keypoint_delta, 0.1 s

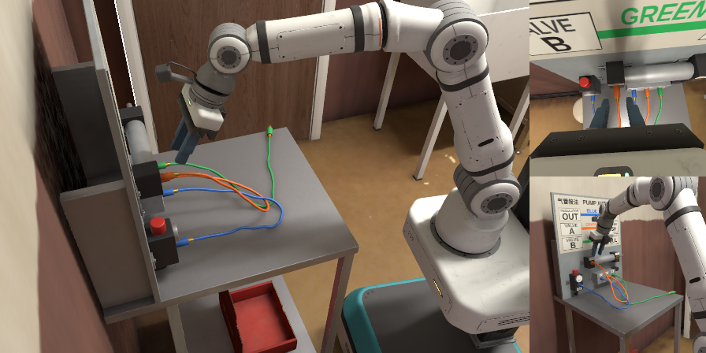R -153 610 706, -45 88 -15, -33 -1 94, 30. Camera 840, 1 69 72, 100 -1 0

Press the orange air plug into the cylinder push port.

R499503499
